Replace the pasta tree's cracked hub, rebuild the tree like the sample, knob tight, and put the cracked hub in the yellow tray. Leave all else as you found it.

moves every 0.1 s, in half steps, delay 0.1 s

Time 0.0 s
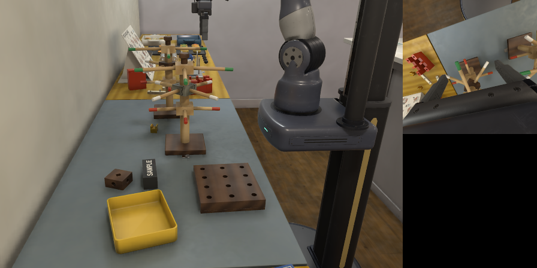C524 R500550598500600500507500400110e559464545

hold
B499505500
B497518500
B496532500
B495539500
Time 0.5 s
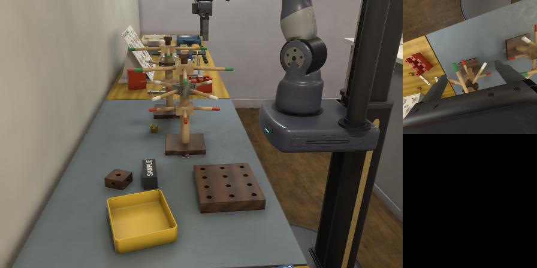C524 R501551594500600499507499400110e560464542

B495536500
B496523500
hold
hold
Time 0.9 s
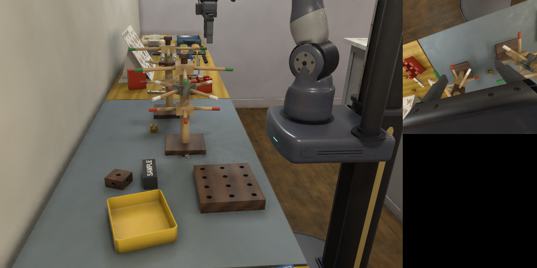C524 R504550580500600500507500400110e563464528

hold
hold
hold
hold
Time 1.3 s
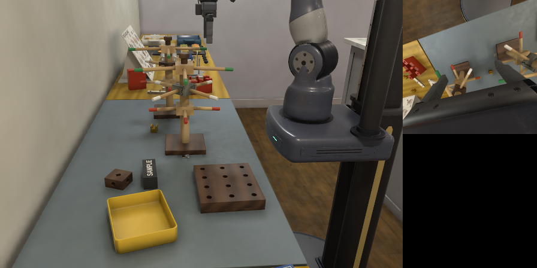C524 R504551581500600500507500400110e563464528

hold
R499476496500504500500
R496450485500510500500
R486440458500518500500
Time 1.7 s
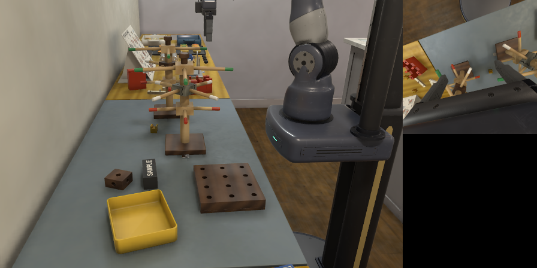C524 R504547580500600500505500400110e563464528

R476442428500524500460
R468452409500526500460
R467466400500528500460
R464476397498530501460
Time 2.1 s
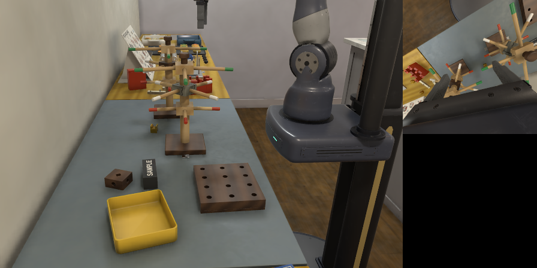C524 R498536565500600500487500401095e567463521

R463484395498528501462
R465494394498528501500
R465506394498528501500
R467520400498528501500
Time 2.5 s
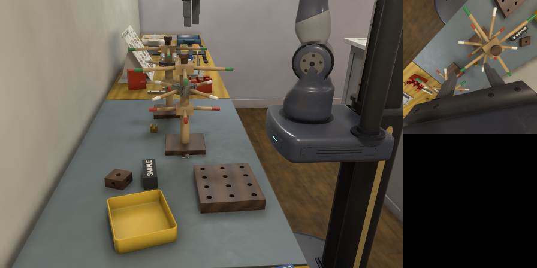C524 R489533542500600501466500406059e569462517

R468532411497526500500
R479542443497520500500
R491544472498514501500
R498528491
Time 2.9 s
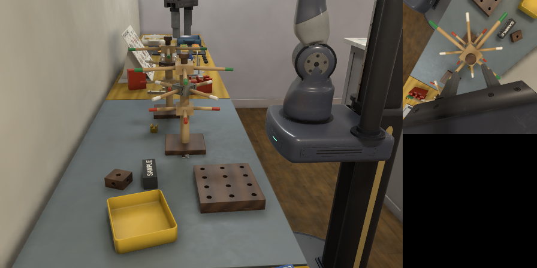C524 R483540526500600500450500413052e565463516

R499510498500502500500
hold
hold
hold
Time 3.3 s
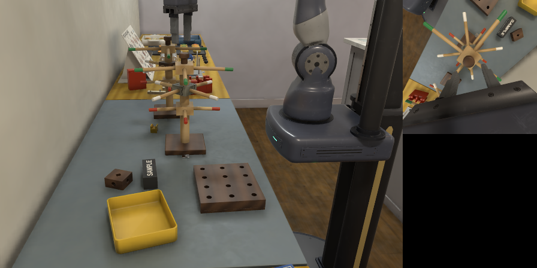C524 R483543526500600500449500414052e564463515

hold
R501498502
R502498503
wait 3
R509520496
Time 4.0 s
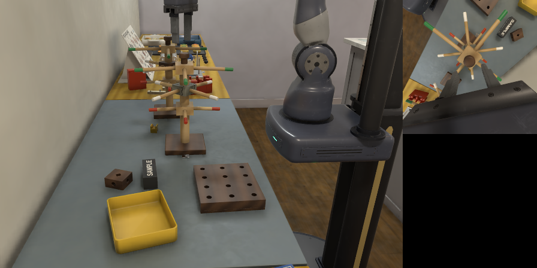C524 R483543526500600500449500414052e564463515

R514540492
R511546494
R505544496
R502540499
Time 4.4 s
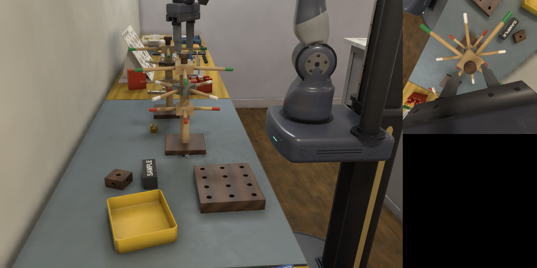C524 R485550525500600500449500414052e564463515

R501534502
R501520502
hold
hold
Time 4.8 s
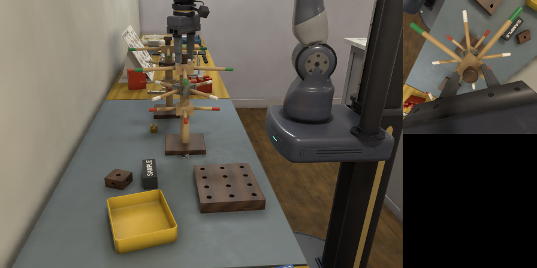C524 R485557525500600500449500414052e561463516

hold
hold
R500496500500500500460
R500496500500500500460
R500498500500500500460
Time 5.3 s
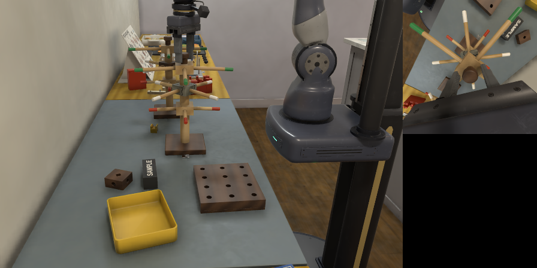C524 R485556524500600500449500414046e561463516

R501500502500500500460
hold
hold
R501500502498492501500
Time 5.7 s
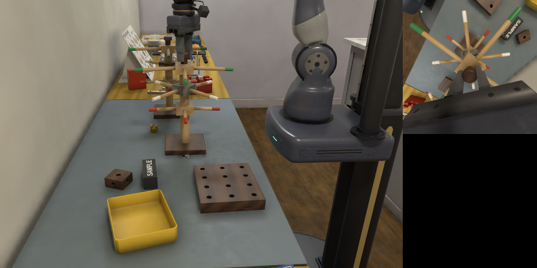C524 R485556524500600500449500414028e561463516

R501500502500458500500
R501500502500422500500
R501500502500402500500
R501500502500400500500
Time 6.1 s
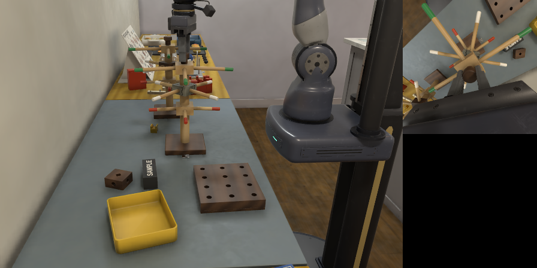C524 R485556524500600500486500401028e561463516

R500500500500400500500
R502500499500400500500
R502500499500400500500
R502500499500400500500
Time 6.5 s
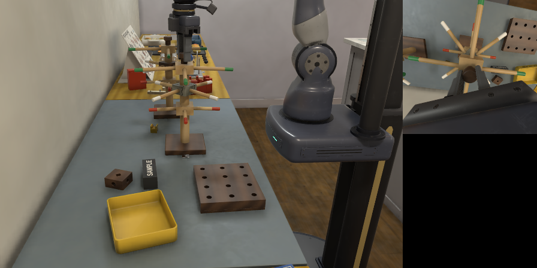C524 R485556524500600500558500418027e561463516

R502500499500400500500
R502500499500400500500
R502500499501400502500
R502500499501398502500
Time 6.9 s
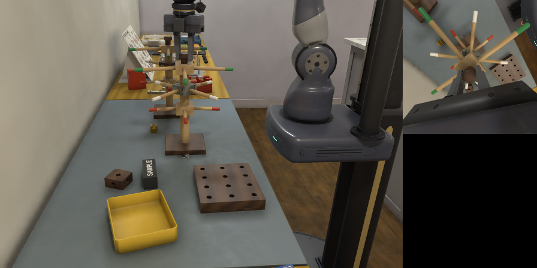C524 R485556525500600500598500479027e561463516

R502500499501398502500
R502500499501400502500
R503500500501402502500
R503500500500398500500
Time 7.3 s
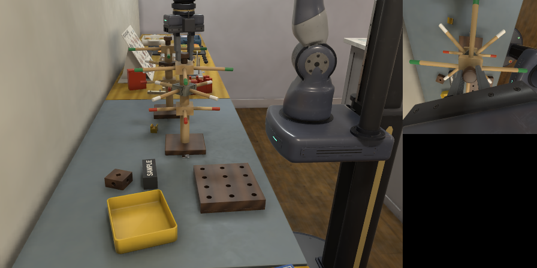C524 R485556525500600500586500552027e561463516

R503500500500398500500
R504500499500408500500
R504500499500440500500
hold
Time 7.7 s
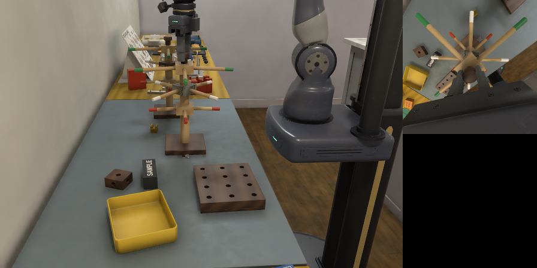C524 R485556524500600500532500595027e561463516

hold
R503500500500500500500
hold
R503500500500500500512
hold
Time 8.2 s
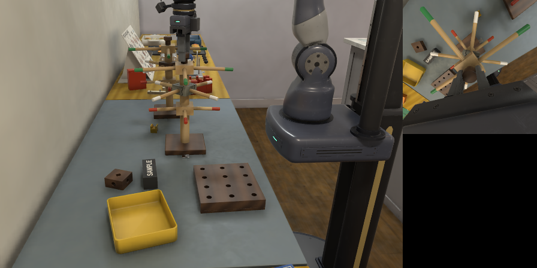C524 R485556524500600500528500596028e561463516

R502498499
hold
R500498500500508500500
R501500502500546500500
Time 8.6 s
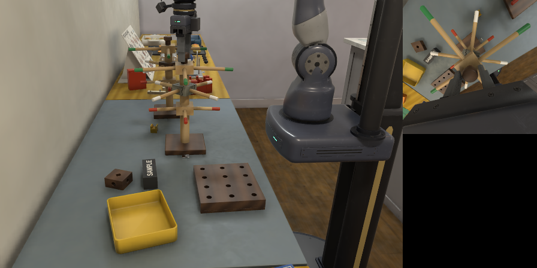C524 R485556524500600500528500596039e562463516

R501500502500584500500
R501500502500602500500
R500498500500604500500
R500500500500604500500
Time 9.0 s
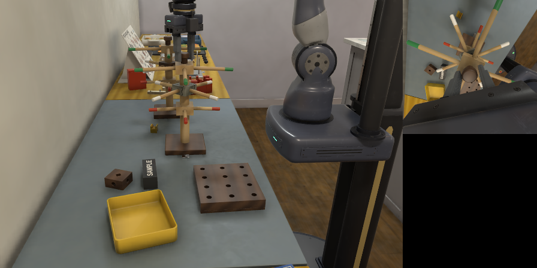C524 R485556524500600500578500562039e562463516

R501500502500606500500
R501500502498606501500
R501498502498606501500
R500498500500604500500
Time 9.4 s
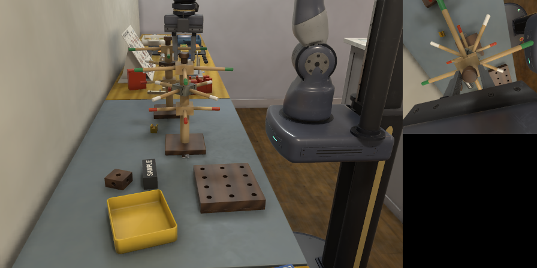C524 R485556524500600500599500488039e562463516

R500500500500606500500
R500500500500604500500
R503500500498606501500
R503500500498606501500
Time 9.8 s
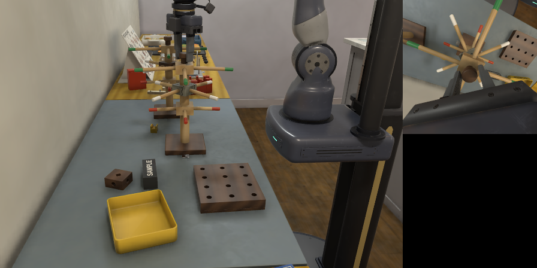C524 R485556524500600500561500421039e562463515

R501498502499604498500
R501498502499604498500
R500500500498606501500
R500500500498606501500
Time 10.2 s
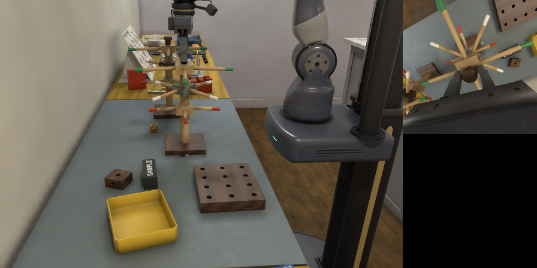C524 R485556524500600500487500401039e561463516

R501500502500606500500
R501500502500606500500
R500500500500606500500
R500498500498606501500
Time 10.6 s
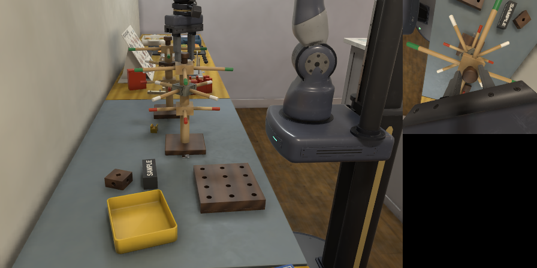C524 R485556524500600500420500440039e562463515

R501498502498606501500
R501498502500606500500
R500500500500604500500
R500500500500606500500
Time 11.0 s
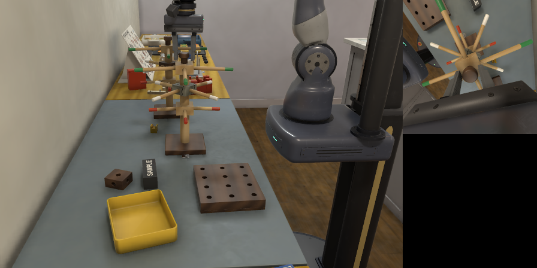C524 R485556524500600500401500514039e562463515

R503500500498606501500
R501500502498606501500
R501500502500604500500
R500500500500604500500
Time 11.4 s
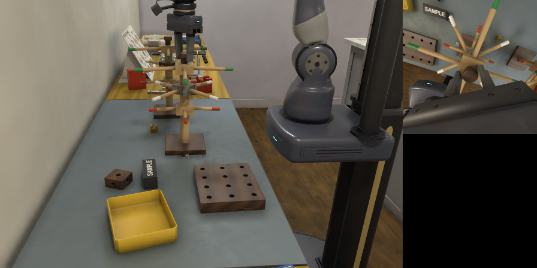C524 R485556524500600500441500581039e562463516

R500498500500598500500
R501498502500562500500
R501500502500522500500
hold
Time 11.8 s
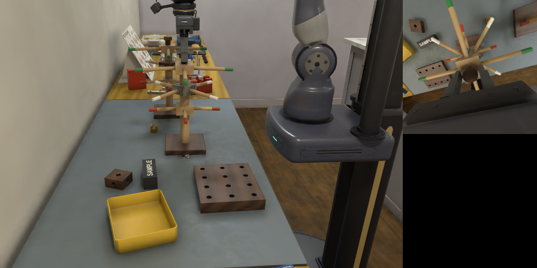C524 R485556524500600500494500600039e561463515

R500500500500500500461
hold
hold
R502498499
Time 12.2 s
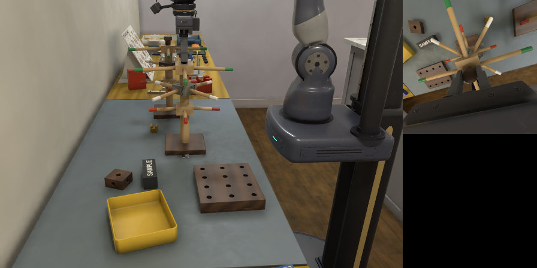C524 R485556524500600500494500600030e561463515

R502498499498492501500
R502498499498456501500
R502498499500416500500
R502498499500398500500
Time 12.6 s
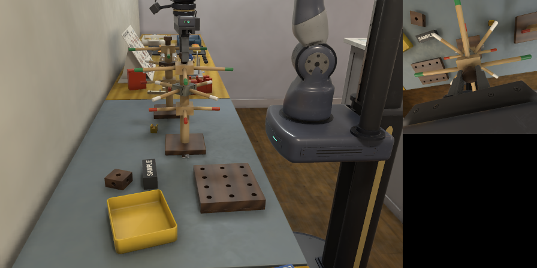C524 R485556524500600500472500596028e562463515

R502498499500396500500
R502498499500394500500
R502498499500392500500
R502498499500392500500
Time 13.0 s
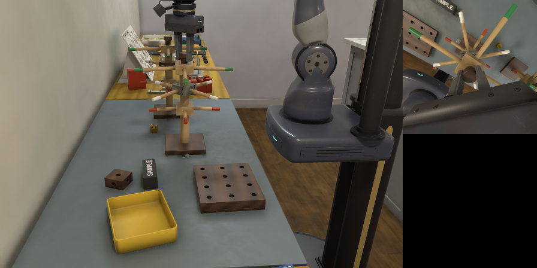C524 R485556524500600500412500548027e562463516

R502498499502394499500
R502498499502394499500
R502498499500392500500
R502498499500392500500
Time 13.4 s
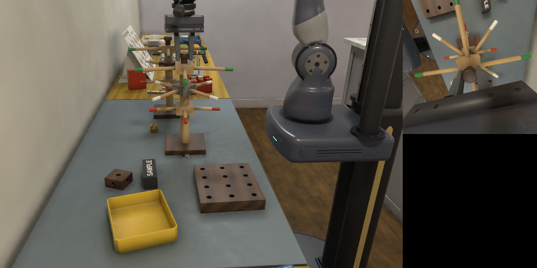C524 R485556524500600500404500472027e562463516

R502498499500394500500
R502498499500394500500
R502498499502392499500
R502498499502392499500
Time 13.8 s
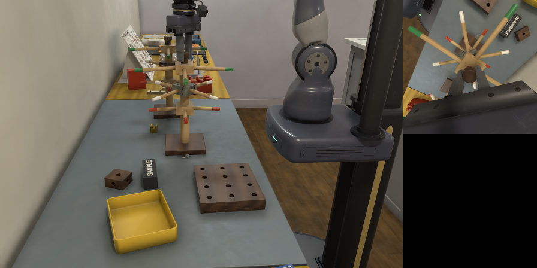C524 R485556524500600500453500412027e562463516

R502498499503394500500
R502498499503394500500
R502498499503394500500
R502498499503394500500
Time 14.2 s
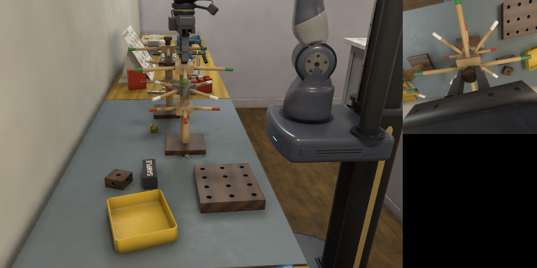C524 R485556524500600499529499404027e562463516

R502498499503394500500
R502498499503394500500
R502498499501394502500
R502498499501392502500
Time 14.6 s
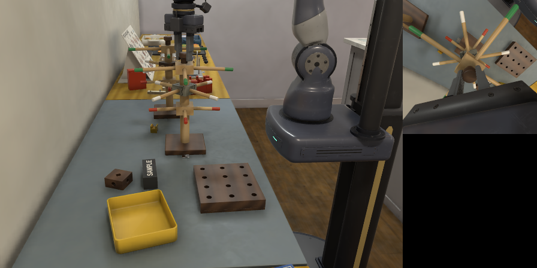C524 R485556524501600499589499454027e561463516

R502498499501392502500
R502498499501394502500
R502498499501394502500
R502498499501394502500
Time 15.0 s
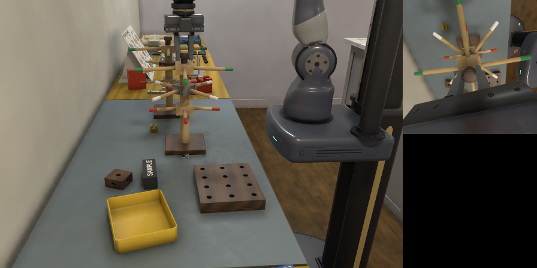C524 R485556524501600500595499530027e561463516

R502498499500394503500
R502498499500392503500
R502498499498400501500
R502498499498438501500
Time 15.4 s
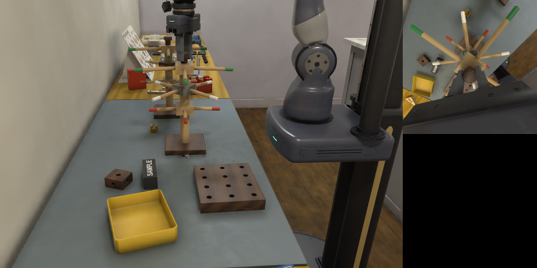C524 R485556524500600500546500589027e561463516

hold
R502498499498496501500
hold
hold
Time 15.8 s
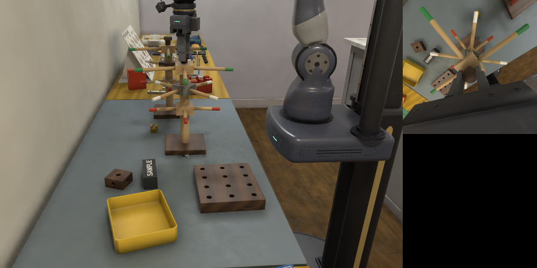C524 R485556524500600500528500596027e562463515

R502498499498502501512
hold
hold
R501500502500500500500
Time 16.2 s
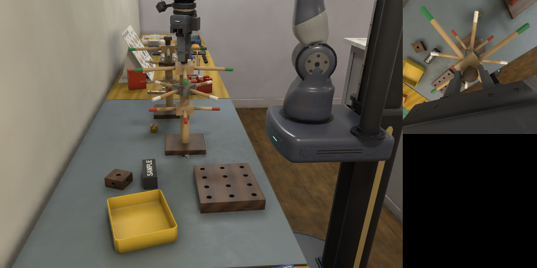C524 R485556524500600500528500596039e562463515

R501500502500506500500
R501500502500544500500
R501500502500584500500
R500500500500602500500
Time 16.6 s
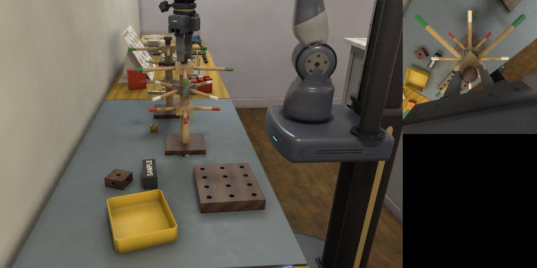C524 R485556524500600500549500587039e562463515

R500500500498606501500
R500498500498606501500
R501498502500606500500
R501500502499604498500
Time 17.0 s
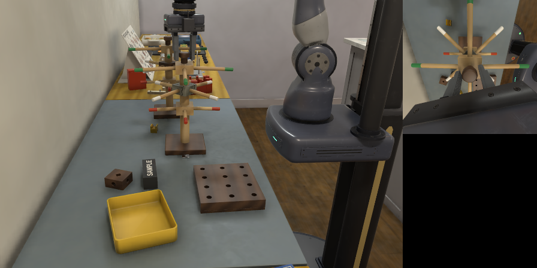C524 R485556524500600500596500527039e562463515

R501500502498604501500
R500500500500606500500
R502498499500606500500
R500500500500606500500
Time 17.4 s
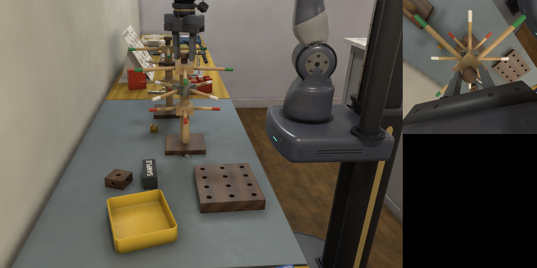C524 R485556524500600500587500451039e562463515

R501498502498606501500
R501500502498606501500
R501500502498604501500
R500500500499606498500
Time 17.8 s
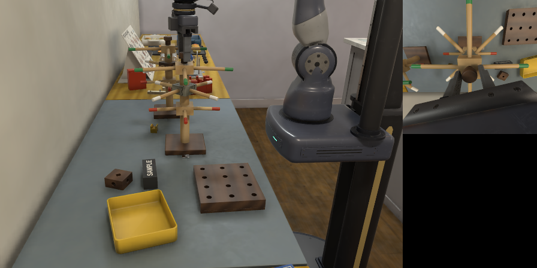C524 R485556524500600500526500403039e562463515

R500498500499606498500
R501498502500604500500
R503500500498606501500
R503500500498606501500
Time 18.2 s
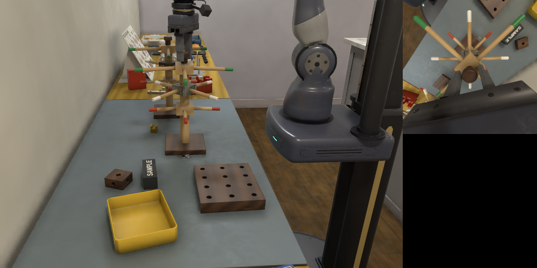C524 R485556524500600500449500414039e562463515

R501500502500606500500
R500500500500604500500
R500500500500604500500
R501498502498604501500
